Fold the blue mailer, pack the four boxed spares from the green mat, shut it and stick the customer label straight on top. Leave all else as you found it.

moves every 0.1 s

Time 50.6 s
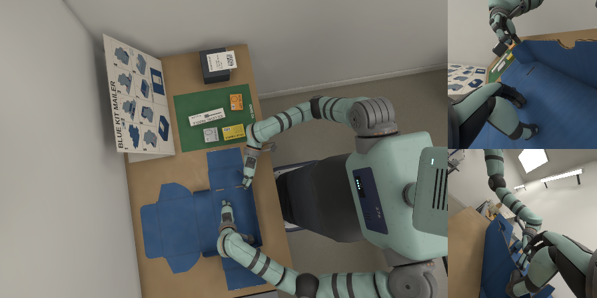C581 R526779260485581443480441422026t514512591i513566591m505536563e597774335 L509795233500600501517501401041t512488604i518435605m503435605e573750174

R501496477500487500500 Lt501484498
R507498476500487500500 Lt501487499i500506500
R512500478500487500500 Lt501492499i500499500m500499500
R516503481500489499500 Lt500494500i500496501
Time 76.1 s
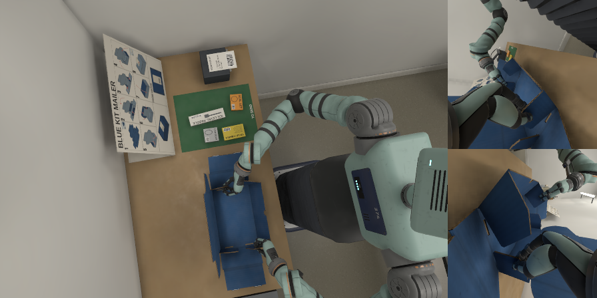C581 R507783257434574489514498401000t513533604i518541605m503543605e576764339 L537779202458591494518502402000t513468604i518457606m504456604e612758139

R501503501499500511500 L482505498501500491500t504472485
R501504501499500512500 L480508498501500490500i497522488m501508496
R501504501498500513500 L483509498501500490500t504472485
R501503501498500514500 L487509498501500492500
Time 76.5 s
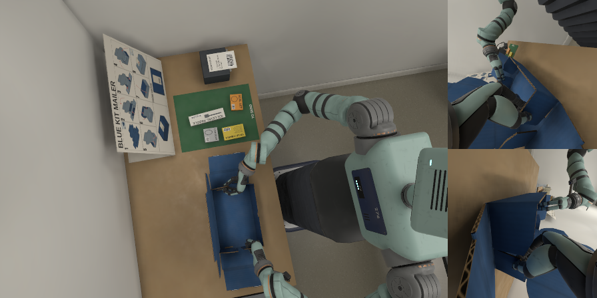C581 R507783257422561486515497401000t514533604i518542605m503544606e584768339 L529782201473596496518501402000t513467604i518458605m503457604e602755141

R500503500498500514500 L493506499501500496500
R500504500499500513500
R501504501499501512500
R500503500499501510500
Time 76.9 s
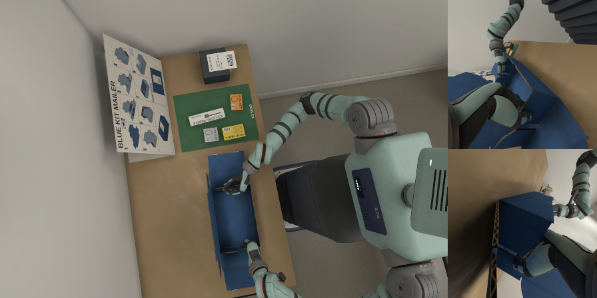C581 R507784257411544485515497401000t514533604i518542605m503544606e591771339 L527784201476597497519501402000t513467604i518458605m504457604e600754142

R500502500499500508500
R500502501499500507500
hold
R500502501501500502500t508530483m501492496
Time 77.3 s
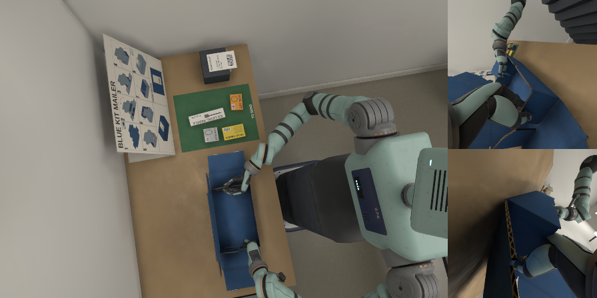C581 R507784257408536484516497401000t514533604i518542605m503544606e593772339 L527784201476597497519501402000t513467604i518458605m504457604e600754142

hold
hold
L500499500500500500500
hold
L501499501
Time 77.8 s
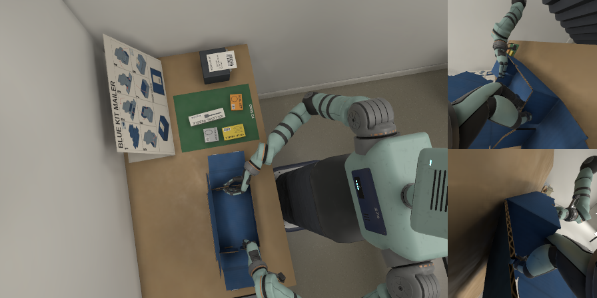C581 R507784257408536484516497401000t514533604i518542605m504543606e593772339 L527784201477597497519502402000t513467604i518458605m504457604e600754142

hold
Rm500492495 Lt503482492i498514493m500504497
Lt500497499i500502499m500501500
Lt500501500i500499500m500499500
